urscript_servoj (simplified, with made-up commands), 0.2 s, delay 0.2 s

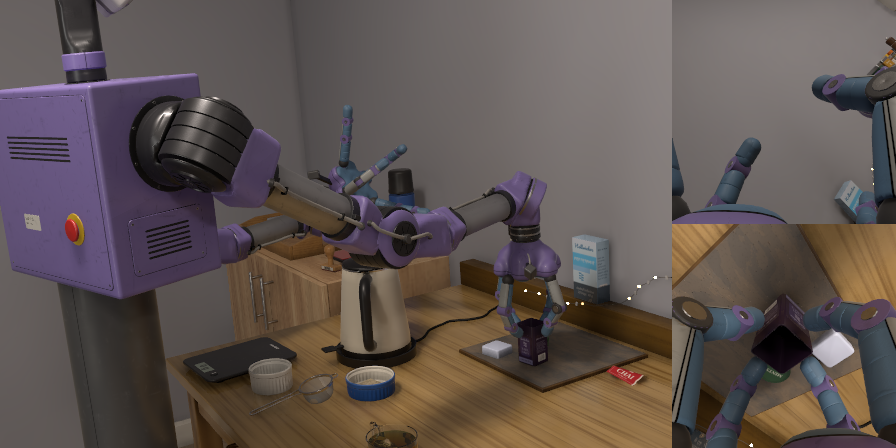R joints 52 4 41 39 -114 -46, 757 -315 92, 1 -1 -100, 18 98 -1, 58, tips 0 -39 178, 38 0 178, 0 39 178, -39 -1 179. L joints 41 -2 51 150 -95 14, 746 16 429, 15 -83 54, -95 -27 -15, 80, tips 0 49 179, 144 0 159, 0 -50 179, -146 0 157. Camera -661 -1189 686, 69 69 -21, 69 -72 -9
right: servoj([0.9159, 0.0768, 0.7170, 0.6871, -1.9824, -0.7986])
right: rq_move(179)
right: set_thumb([0.000, -0.039, 0.178])
right: set_index([0.038, 0.000, 0.178])
right: set_middle([0.000, 0.039, 0.178])
right: set_ring([-0.039, -0.001, 0.179])
left: servoj([0.7106, -0.0316, 0.8942, 2.6169, -1.6625, 0.2466])
left: rq_move(151)
left: set_thumb([0.000, 0.049, 0.179])
left: set_index([0.144, 0.000, 0.159])
left: set_middle([0.000, -0.050, 0.179])
left: set_ring([-0.146, 0.000, 0.157])

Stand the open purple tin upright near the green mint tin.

right: servoj([0.8713, 0.0819, 0.8964, 0.7836, -2.1391, -0.7058])
right: rq_move(146)
right: set_thumb([0.000, -0.052, 0.178])
right: set_index([0.052, 0.000, 0.178])
right: set_middle([0.000, 0.052, 0.179])
right: set_ring([-0.052, 0.000, 0.179])
left: servoj([0.7100, -0.0317, 0.8954, 2.6166, -1.6621, 0.2468])
left: set_index([0.146, 0.000, 0.158])
left: set_ring([-0.146, 0.000, 0.158])
